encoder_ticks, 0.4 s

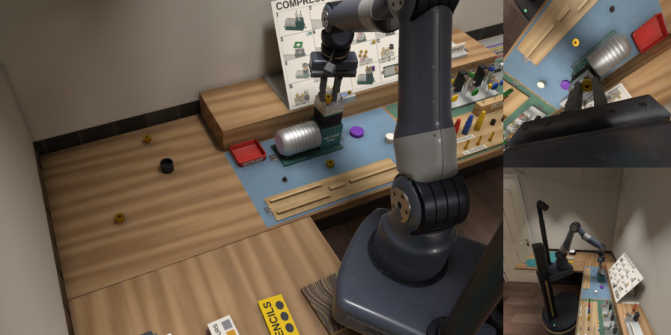R joints 47 34 86 0 60 -165, 372 -334 191, 0 0 -100, 88 47 0, 20. Torso joints 580. Base. Camera 79 685 964, 32 -63 -71, -89 -46 1
2584,2432,3021,2050,2736,167,20,580,0,0,2048

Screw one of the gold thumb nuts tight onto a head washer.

2583,2439,3023,2050,2727,250,0,581,0,0,2048
